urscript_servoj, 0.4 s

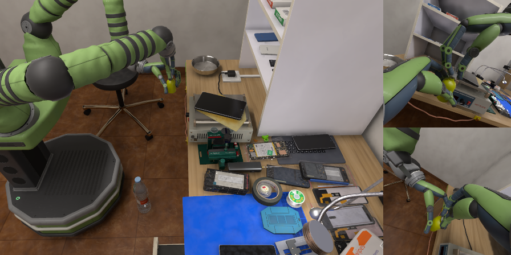R joints 21 56 59 91 -44 45 -40, 648 10 920, 7 3 -100, 11 99 4, 12, tips 14 27 147, 23 53 144, 5 56 144. L joints -16 49 -8 128 -7 -72 45, 648 5 861, 51 -74 -45, -86 -40 -31, 39, tips 15 -14 148, 23 -68 144, 6 -69 144. Torso joints 394. Camera 708 -918 1560, 2 70 -72, 100 -3 1
servoj([0.3590, 0.9786, 1.0282, 1.5823, -0.7662, 0.7854, -0.6909]) # right
rq_move(228) # right
set_thumb([0.014, 0.027, 0.147]) # right
set_index([0.023, 0.053, 0.144]) # right
set_middle([0.005, 0.056, 0.144]) # right
servoj([-0.2779, 0.8610, -0.1407, 2.2374, -0.1275, -1.2562, 0.7916]) # left
rq_move(170) # left
set_thumb([0.015, -0.014, 0.148]) # left
set_index([0.023, -0.068, 0.144]) # left
set_middle([0.006, -0.069, 0.144]) # left
set_torso([0.394])

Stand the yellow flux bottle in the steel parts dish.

servoj([0.1109, 0.7175, 0.6237, 1.7632, -0.9299, 0.4201, 0.0402]) # right
rq_move(255) # right
set_thumb([0.016, 0.050, 0.145]) # right
set_index([0.021, 0.042, 0.140]) # right
set_middle([0.005, 0.046, 0.140]) # right
servoj([-0.2786, 0.8594, -0.1410, 2.2392, -0.1275, -1.2579, 0.7905]) # left
rq_move(206) # left
set_thumb([0.016, -0.034, 0.147]) # left
set_index([0.021, -0.052, 0.139]) # left
set_middle([0.006, -0.061, 0.141]) # left
